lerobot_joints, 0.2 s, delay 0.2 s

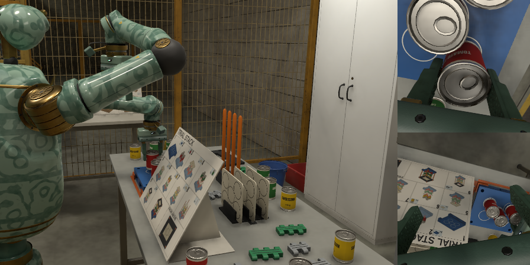R joints 123 36 -78 118 -103 130 -139, 325 -126 397, 0 0 -100, 0 100 0, 110. L joints 87 0 -92 46 115 -100 140, 585 27 101, 1 1 -100, -89 47 0, 52. Torso joints 363. Base. Camera -359 -1138 563, 70 67 -23, 69 -72 1
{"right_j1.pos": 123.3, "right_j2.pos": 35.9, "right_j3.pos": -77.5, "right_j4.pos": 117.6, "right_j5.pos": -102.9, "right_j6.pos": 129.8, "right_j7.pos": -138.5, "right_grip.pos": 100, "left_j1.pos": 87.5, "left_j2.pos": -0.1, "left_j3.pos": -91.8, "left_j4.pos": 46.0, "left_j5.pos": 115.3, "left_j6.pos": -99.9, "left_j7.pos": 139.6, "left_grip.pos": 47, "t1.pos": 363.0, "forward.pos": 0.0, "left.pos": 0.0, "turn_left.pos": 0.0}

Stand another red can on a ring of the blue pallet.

{"right_j1.pos": 123.3, "right_j2.pos": 35.9, "right_j3.pos": -77.6, "right_j4.pos": 117.6, "right_j5.pos": -102.9, "right_j6.pos": 129.8, "right_j7.pos": -138.6, "right_grip.pos": 100, "left_j1.pos": 86.0, "left_j2.pos": -0.7, "left_j3.pos": -91.9, "left_j4.pos": 44.5, "left_j5.pos": 113.7, "left_j6.pos": -98.3, "left_j7.pos": 138.2, "left_grip.pos": 37, "t1.pos": 362.9, "forward.pos": -0.1, "left.pos": 0.0, "turn_left.pos": 0.0}
